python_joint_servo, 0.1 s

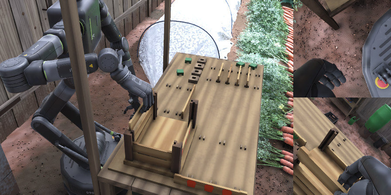R joints 98 104 -89 119 80 -61 20, 356 -477 1041, 2 1 -100, 100 -4 2, 3, tips 15 37 124, 21 57 125, 4 54 125, -13 50 121, -28 53 109. L joints 23 20 -97 34 65 -25 29, 170 250 411, -65 5 -76, -76 8 65, 42, tips 15 -18 125, 21 -75 125, 4 -75 125, -12 -76 122, -27 -78 109. Torso joints 325. Base. Camera 456 -1317 1672, -8 82 -57, 100 9 -1
right.servo_j([1.702, 1.823, -1.559, 2.082, 1.400, -1.057, 0.350])
right.gripper.move(0.003)
right.move_thumb(0.015, 0.037, 0.124)
right.move_index(0.021, 0.057, 0.125)
right.move_middle(0.004, 0.054, 0.125)
right.move_ring(-0.013, 0.050, 0.121)
right.move_little(-0.028, 0.053, 0.109)
left.servo_j([0.394, 0.350, -1.697, 0.597, 1.137, -0.430, 0.508])
left.gripper.move(0.042)
left.move_thumb(0.015, -0.018, 0.125)
left.move_index(0.021, -0.075, 0.125)
left.move_middle(0.004, -0.075, 0.125)
left.move_ring(-0.012, -0.076, 0.122)
left.move_little(-0.027, -0.078, 0.109)
torso.move(0.325)
base.move(0.000, 0.000, 0.000)

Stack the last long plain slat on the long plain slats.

right.servo_j([1.678, 1.827, -1.588, 2.085, 1.375, -1.010, 0.359])
right.gripper.move(0.000)
right.move_thumb(0.014, 0.050, 0.119)
right.move_index(0.020, 0.049, 0.122)
right.move_middle(0.004, 0.051, 0.123)
right.move_ring(-0.012, 0.047, 0.120)
right.move_little(-0.027, 0.052, 0.109)
left.move_thumb(0.015, -0.018, 0.124)
left.move_little(-0.027, -0.077, 0.109)
